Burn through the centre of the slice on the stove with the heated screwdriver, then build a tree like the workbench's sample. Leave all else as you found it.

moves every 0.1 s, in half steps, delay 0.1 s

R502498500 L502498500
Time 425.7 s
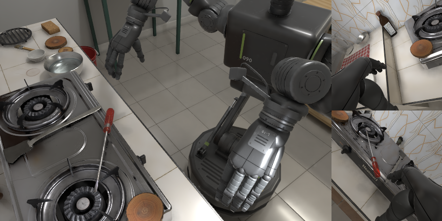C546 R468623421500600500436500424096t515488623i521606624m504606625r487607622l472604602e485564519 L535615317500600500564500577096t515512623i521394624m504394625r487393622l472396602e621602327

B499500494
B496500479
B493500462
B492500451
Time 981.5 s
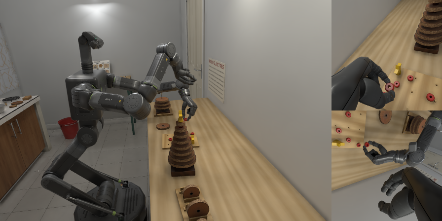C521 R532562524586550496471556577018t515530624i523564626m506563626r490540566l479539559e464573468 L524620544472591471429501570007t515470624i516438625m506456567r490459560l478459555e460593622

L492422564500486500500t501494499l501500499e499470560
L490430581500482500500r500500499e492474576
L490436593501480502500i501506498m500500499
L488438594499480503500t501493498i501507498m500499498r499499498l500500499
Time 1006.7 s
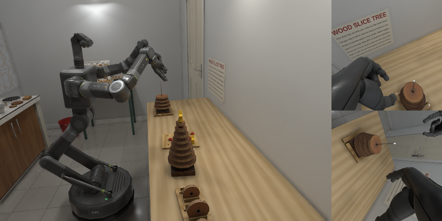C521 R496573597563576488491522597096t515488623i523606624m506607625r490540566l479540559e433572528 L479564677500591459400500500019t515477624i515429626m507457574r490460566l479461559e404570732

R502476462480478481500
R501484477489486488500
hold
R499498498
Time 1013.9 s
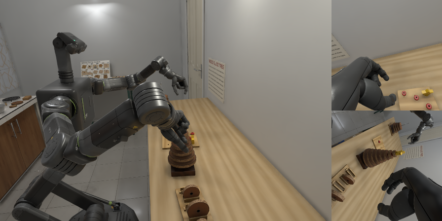C521 R508579387552585508484500599028t515525624i524568625m506568625r490540566l479539560e427573376 L519588554512591461404500471019t515477624i515429626m507457574r490460566l479461559e436579614

R497580502 L541590470500468500500e526534460
R497580502e470518487 L538588470500470500500e525532459
R497580504e471514489 L534586474501474497500
R497580502 L528586480501478497500
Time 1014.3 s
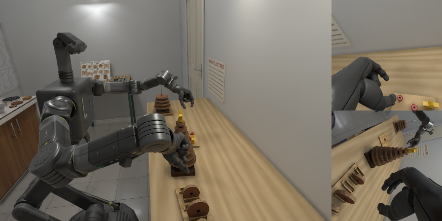C521 R508597387552585508485500599028t515525624i524568625m506568625r490540566l479539560e420578373 L528607547519592465413500451019t515477624i515429626m507457574r490460566l479461559e441587606

R497580504 L517582489500486500500
R499578503 L509580495500492500500
R497578504 L502576499
R497572502 L498568501
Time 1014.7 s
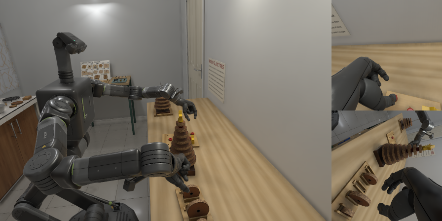C521 R508615387552585508485500599028t515525624i524568625m506568625r490540566l479539560e415582371 L532625545523592467418500443019t515477624i515429626m507457574r490460566l479461559e442595600

R497562502 L497558502e492522498
R498546501 L498546501
R498526501 L499526503
hold
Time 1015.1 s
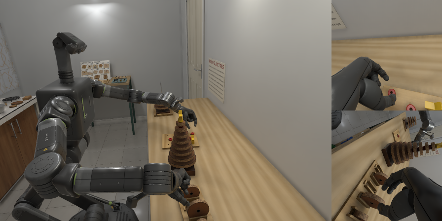C521 R508627387552585508485500599028t515525624i524568625m506568625r490540566l479539560e414586372 L532637545523592467418500443019t515477624i515429626m507457574r490460566l479461559e440601599

hold
hold
hold
hold
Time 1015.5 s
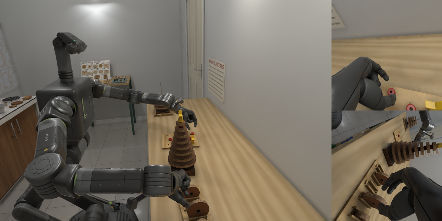C521 R508628387553585508485500599028t515525624i524568625m506568625r490540566l479539560e414586372 L532638545523592467418500443019t515477624i515429626m507457574r490460566l479461559e440601599

R498496505 L497496504
hold
hold
R498496501 L499498503
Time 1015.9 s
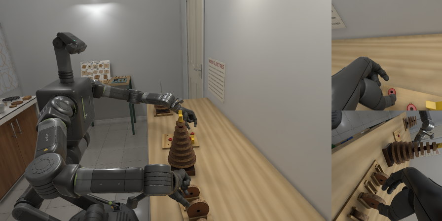C521 R508627387552585508485500599028t515525624i524568625m506568625r490540566l479539560e414586372 L532637545523592467418500443019t515477624i515429626m507457574r490460566l479461559e440601599

hold
R499498503
R507508505
R516518507
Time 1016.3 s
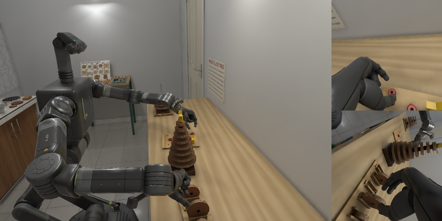C521 R508628387553585508485500599028t515525624i524568625m506568625r490540566l479539560e414586372 L532637545523592467418500443019t515477624i515429626m507457574r490460566l479461559e440601599

R513514507
hold
hold
R497496502
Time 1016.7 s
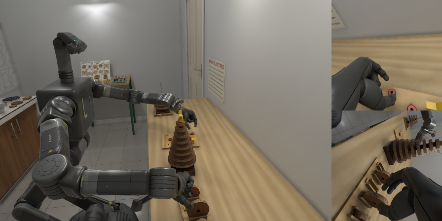C521 R510630388552585508485500599028t515525624i524568625m506568625r490540566l479539560e417588373 L533638545523592467418500443019t515477624i515429626m507457574r490460566l479461559e440601599

R499500503 L497500502
R507510505 L499510503
R516520507 L499522503
R515522506 L499530503498498501500
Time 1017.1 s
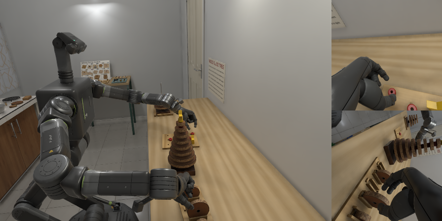C521 R512632389552585508485500599028t515525624i524568625m506568625r490540566l479539560e418589374 L532639546523592467418500443019t515477624i515429626m507457574r490460566l479461559e440601599

R511516503 L499532503
R504506503 L499528503
L497524504
L497518502
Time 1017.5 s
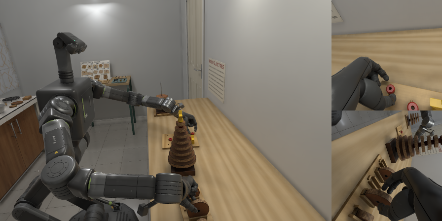C521 R514636389552585508485500599028t515525624i524568625m506568625r490540566l479539560e421591376 L533646546523591467418500443019t515477624i515429626m507457574r490460566l479461559e439605598

Rt500502500i500498500m500497500 L497514502t500498500i499503500
R498498501t500504500i500496500m500495500 L498508501t500492500i499505500
Rt500504500 L499504503t500496500i500506500
R501498502t500504500i500496500m500495500 Lt500496500i500507500
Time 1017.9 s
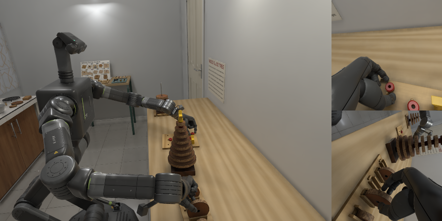C521 R514636389552585508485500599021t515529624i524565625m506564625r490540566l479539560e421591376 L533648546523591467418500443013t515472624i515431626m507457574r490460566l479461559e438606598

Rt500504500i500496500m500495500 Lt500496500i501507499
Ri500496500m500495500
Rt500503500i500496500m500495500 Lt500499500i500505499
Rt499504500i500496500m500495500 Lt500498499i500506499
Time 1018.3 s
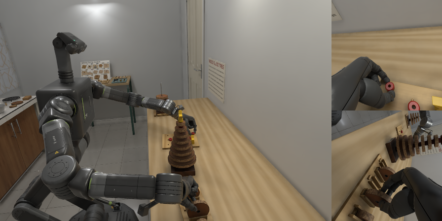C521 R514636389552585508485500599013t516532624i524561625m506559625r490540566l479539560e421592376 L533648546523591467418500443008t515469624i515436625m507457574r490460566l479461559e438606598

Rt499499500i500496500m500499500 L498502501t500495498i501508498m500500497r500500497l500500497
Ri500496500
Rt500505499i500499500m500497499 Li501508498m500500497r500500497
R497498502t501514496i499497498m500493497r500500498l500501498 Lm500500497r500500497l501499498
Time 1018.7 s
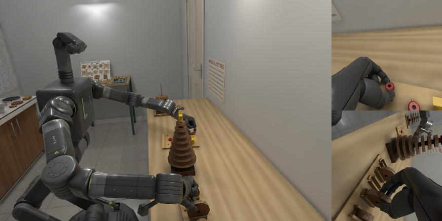C521 R514636389552585508485500599012t515531625i524557626m506558626r490540566l479539560e421592376 L533648546523591467418500443007t515469624i515437625m507457571r490460563l479461557e438606598

Rt502522493i498493497m500490496r500500497l501500497 Lt500495499m500500497l501499498
R498496501t502522492i498491496m499489494r500500497l501500497 Lm500500497r500500497l500499498
R498488501r500500497l501501497 L497496499m500500497r500499497l500500498
R498480501r500500497l501501497 L497486499
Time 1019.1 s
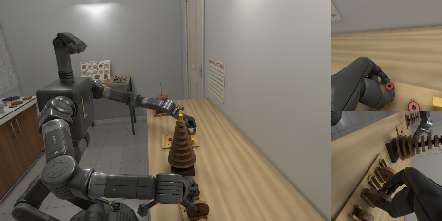C521 R514635389552585508485500599008t515534624i524557625m506557625r490540563l479539556e421591376 L533648546523591467418500443007t515469624i515438625m507456567r490460560l479460554e438606598

R498464501r500500497 L497470499t500496499i501506498m500499498l500499498e506484506
R497448502m500489495r500500497l500500498e502476495 L497454504t500497499i500503499r500499500l500499500e508476510
R497426504 L497438504m500500501l500500501e509472509
R497410504r500501497l500500498 L499422503r500500501e514468504
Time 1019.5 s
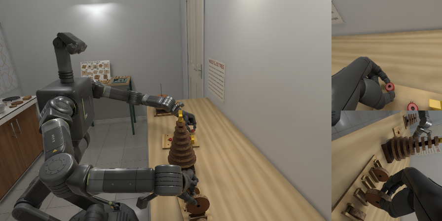C521 R514625389552585508485500599008t515534624i524558625m506557625r490540559l479540554e421587375 L533640546523591467418500442008t515470624i515438625m507456566r490458559l478459553e440602599

R498396501 L498408501r500500501e515462506
R498388501 L497398502500502500500e515456506
R497384504r499501499l500501499 L492396507500508500500e510454510
R497384504 L488402511500512500500e503456519
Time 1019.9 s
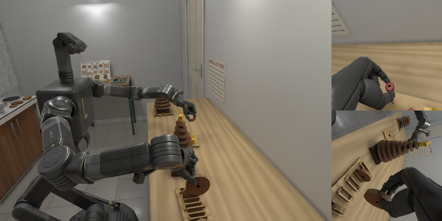C521 R514603389553585508485500599008t515534624i524558625m506557625r490541557l479540552e424580375 L532620546522591466417500444008t515470624i515438625m507456567r490458560l478459554e442593601

R499386503 L480406518500520500500
R499386503r500501499l500501499 L474410523500528500500
R498388505 L472412527498534501500
R496392509497498499500 L467414527498536501500
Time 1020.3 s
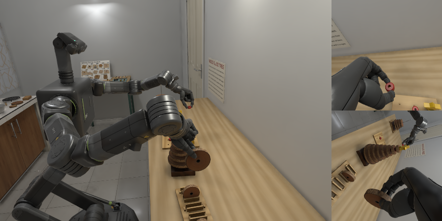C521 R514582389552585508485500599008t515534624i524558625m506557625r490542557l478541551e429575378 L528603550517592464409500458008t515470624i515438625m507456567r490458560l478459554e441587606

R496410521493494495500 L465414528500538500500
R494432535487492489500 L465414528499538498500
R493458554482488485500e495492498 L468414529500536500500
R493478570479484479500 L467416527500536500500
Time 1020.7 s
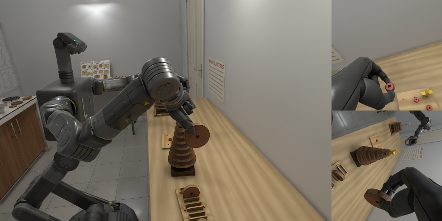C521 R514565396558582505479509597008t515534624i524558625m506557625r490542556l478542551e435566381 L520583556505591460401500487008t515470624i515438625m507456567r490458560l478459554e437578613

R491490578477480476500 L467418527500536500500e494460510
R491496583476480477500 L469422526500534500500e495458507
R491496583476480477500 L474430523500530500500e502464499
R491496583476480477500 L478446519498524501500
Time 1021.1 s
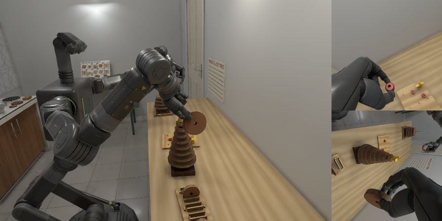C521 R513563410569573500470528591008t515534624i524558625m506557625r490542556l478542551e433568380 L514569560497591460400500509008t515470624i515438625m507456567r490458560l478459554e436572615

R492496580476480477500 L487470510498514501500
R493496582477480476500
R493496582477480476500
R491496578476480477500
